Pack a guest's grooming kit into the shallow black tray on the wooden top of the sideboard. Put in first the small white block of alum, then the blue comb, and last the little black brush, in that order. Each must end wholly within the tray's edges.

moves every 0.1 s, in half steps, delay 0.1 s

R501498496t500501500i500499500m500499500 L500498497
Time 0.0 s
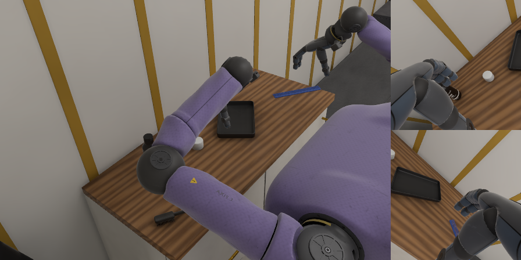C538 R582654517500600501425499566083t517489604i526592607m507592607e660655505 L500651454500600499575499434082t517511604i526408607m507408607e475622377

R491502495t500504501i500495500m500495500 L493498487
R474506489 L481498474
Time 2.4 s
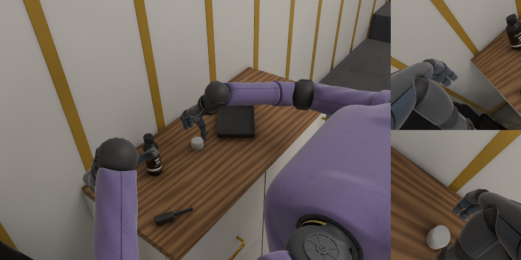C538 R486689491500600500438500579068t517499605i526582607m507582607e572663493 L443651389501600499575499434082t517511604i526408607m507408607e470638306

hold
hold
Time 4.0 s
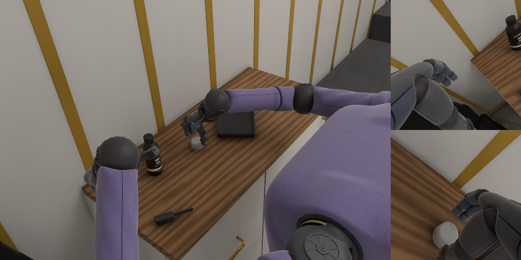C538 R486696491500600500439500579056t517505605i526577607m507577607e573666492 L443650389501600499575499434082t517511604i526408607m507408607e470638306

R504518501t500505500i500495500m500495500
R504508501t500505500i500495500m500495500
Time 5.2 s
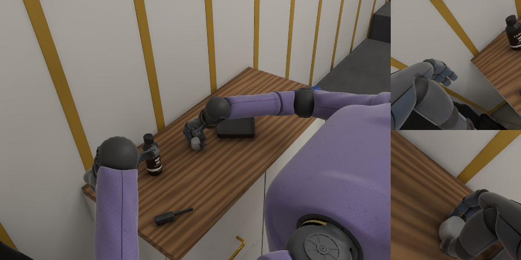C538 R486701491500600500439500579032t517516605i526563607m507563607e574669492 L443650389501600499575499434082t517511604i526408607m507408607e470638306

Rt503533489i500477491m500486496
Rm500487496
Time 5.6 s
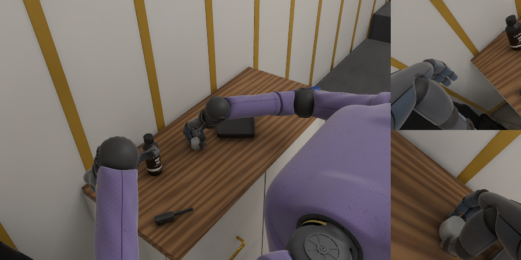C538 R486701491500600500439500579031t517516605i526563606m507563606e574669492 L443650389501600499575499434082t517511604i526408607m507408607e470638306

R503474500
R511458505
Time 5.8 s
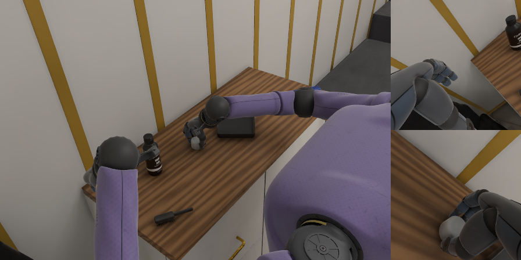C538 R486699491500600500439500579031t517516605i526563606m507563606e573668492 L443650389501600499575499434082t517511604i526408607m507408607e470638306

R530446518500506500500e513474521
R552448532500512500500e531476532 Le500494500
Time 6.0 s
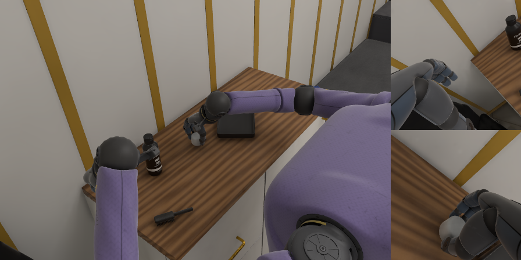C538 R488694492500600500440500580031t517516605i526563606m507563606e575666494 L443650389501600499575499434082t517511604i526408607m507408607e470638306

R569462543500516500500
R581482551500518500500
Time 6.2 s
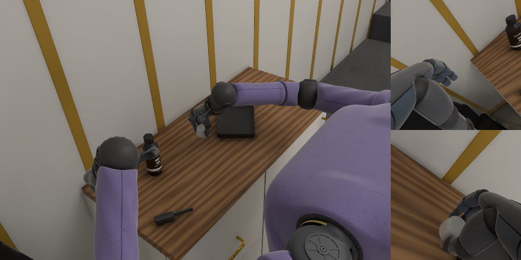C538 R495689497500600500445500583031t517516605i526563606m507563606e580664498 L443650389501600499575499434082t517511604i526408607m507408607e470637306

R582494553500520500500
R576500550500520500500
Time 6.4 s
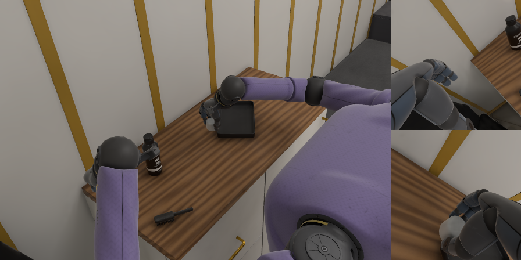C538 R502689501500600500449500586031t517516605i526563606m507563606e583665500 L443650389501600499575499434082t517511604i526408607m507408607e470637306

R566504541500516500500
R550512531499510499500
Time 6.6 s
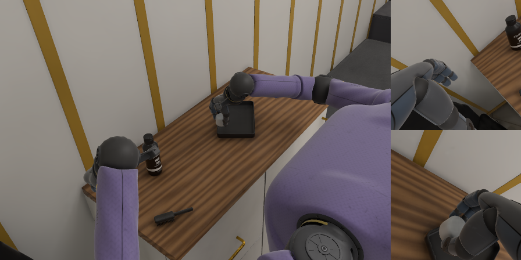C538 R510689506500600500455500590031t517516605i526563606m507563606e590666504 L443650389501600499575499434082t517511604i526408607m507408607e470637306

R529518516500506500500
R511520505e510504504
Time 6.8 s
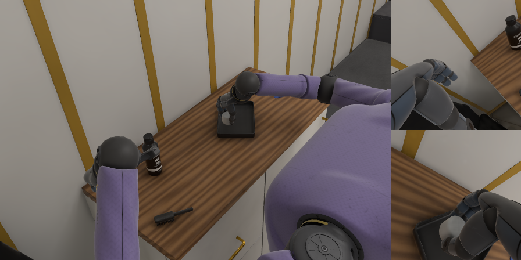C538 R514691509500600500458500591031t517516605i526563606m507563606e595667506 L443650389501600499575499434082t517511604i526408607m507408607e470637306

hold
hold
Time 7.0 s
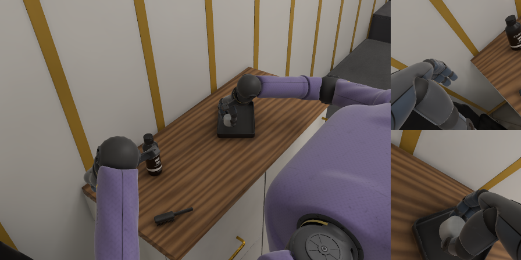C538 R515693510500600500459500591031t517516605i526563606m507563606e597668506 L443650390501600499575499434082t517511604i526408607m507408607e470637306

hold
hold
hold
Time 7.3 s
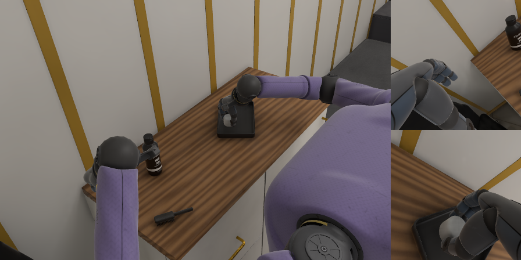C538 R515693509500600500459500591031t517516605i526563606m507563606e597668506 L443650390501600499575499434082t517511604i526408607m507408607e470637306

hold
R501498499
hold
R501498499
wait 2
R503506497
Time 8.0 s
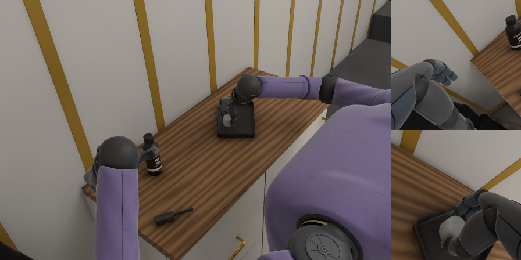C538 R514693509500600500459500591031t517516605i526563606m507563606e596668506 L443650390501600499575499434082t517511604i526408607m507408607e470637306

R503516494
R503522494
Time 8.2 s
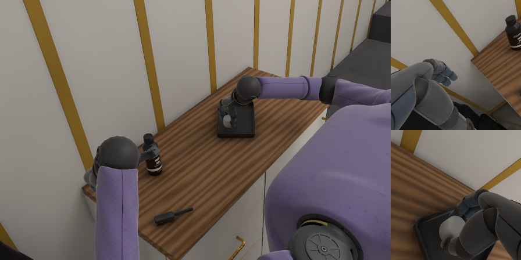C538 R515694509500600500459500591031t517516605i526563606m507563606e596668506 L443650389501600499575499434082t517511604i526408607m507408607e470637306

R503522497
R503518500
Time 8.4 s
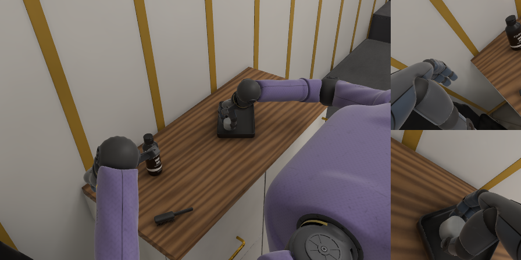C538 R514698509500600500459500591031t517516605i526563606m507563606e597670506 L443650389501600499575499434082t517511604i526408607m507408607e470637306

R503512500
R503506500
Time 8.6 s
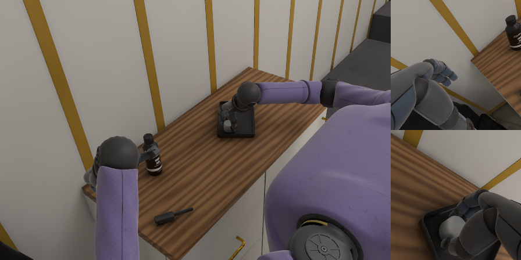C538 R515699509500600500459500591031t517516605i526563606m507563606e597671505 L443650390501600499575499434082t517511604i526408607m507408607e470637306

hold
hold
